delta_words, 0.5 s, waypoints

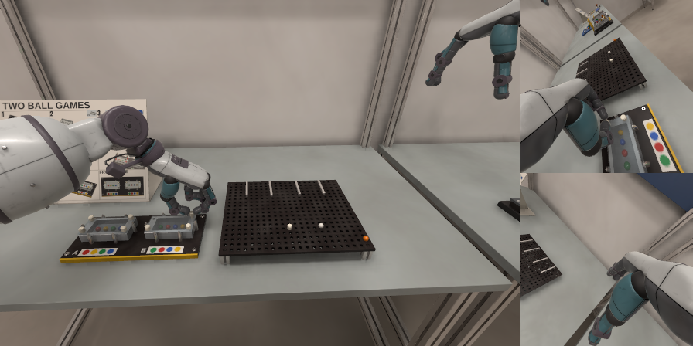R 455 109 565, 0 100 0, -39 0 92, 119, tips 21 -14 152, 30 130 154, 6 130 155. L -169 401 471, -5 100 2, -97 -4 -26, 0, tips 24 -44 133, 27 -70 136, 9 -56 79. Base. Head -23 31. Camera 1247, 0 52 86, 100 0 0

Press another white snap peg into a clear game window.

R away 1t500500500 L down 10 tipaway 0t501493497i501507497m500500500 B500500500
